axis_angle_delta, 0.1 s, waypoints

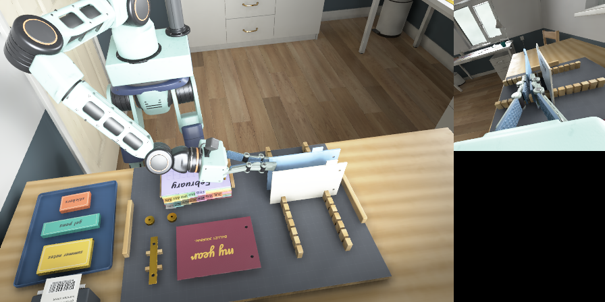R 499 320 128, 3 97 -26, 100 -3 0, 3. Base. Camera 1020 153 745, -69 8 -72, 16 99 -5

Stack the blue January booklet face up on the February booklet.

position: 0.1 -0.6 4.0; rotation: -0.25 0.18 -0.95 0.3; gripper: 0.0
base: 0.0 0.0 0.0
